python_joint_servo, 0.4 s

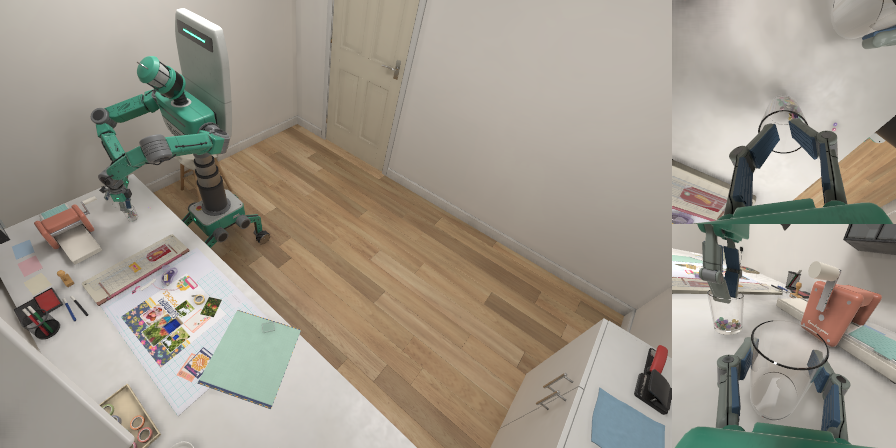R joints 74 31 69 108 -39 34 115, 535 11 808, 63 76 -18, 77 -64 0, 64. L joints 119 18 42 97 -62 -53 18, 519 162 825, 0 0 -100, -64 -77 0, 25. Torso joints 235. Base. Camera 700 1708 2104, -52 -44 -73, -70 71 7
right.servo_j([1.295, 0.549, 1.212, 1.883, -0.675, 0.599, 2.006])
right.gripper.move(0.064)
left.servo_j([2.071, 0.317, 0.739, 1.695, -1.077, -0.922, 0.308])
left.gripper.move(0.025)
torso.move(0.235)
base.move(0.000, 0.000, 0.000)

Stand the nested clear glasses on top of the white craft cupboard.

right.servo_j([1.296, 0.549, 1.212, 1.884, -0.674, 0.600, 2.005])
right.gripper.move(0.050)
left.servo_j([2.079, 0.324, 0.750, 1.700, -1.075, -0.937, 0.309])
left.gripper.move(0.024)
